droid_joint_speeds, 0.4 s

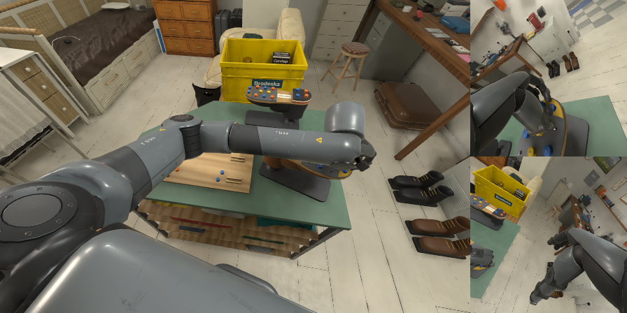R joints 61 91 -13 111 92 -99 38, 505 -335 1282, 0 0 -100, 100 0 0, 96, tips 17 -13 122, 29 106 123, 6 107 125, -18 107 121. L joints 63 20 -66 98 46 -66 34, 522 -175 913, 1 0 -100, -60 80 0, 2, tips 18 -33 107, 25 -59 109, 6 -44 75, -13 -40 66. Torso joints 620. Base. Head 21 53. Camera 120 27 1367, 57 22 -79, 36 -93 0

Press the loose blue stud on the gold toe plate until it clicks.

[0.00, 0.00, 0.00, 0.00, 0.00, 0.00, 0.00, 0.00, 0.000, 0.000, 0.000, 0.000, 0.000, 0.000, 0.000, 0.000, 0.000, 0.000, 0.000, 0.000, -0.02, -0.01, -0.01, -0.02, -0.02, 0.02, 0.00, 1.00, 0.000, -0.006, 0.000, -0.002, 0.017, 0.000, 0.000, 0.000, 0.000, 0.000, 0.000, 0.000, 0.000, 0.000, 0.000, 0.000, 0.00, 0.00]
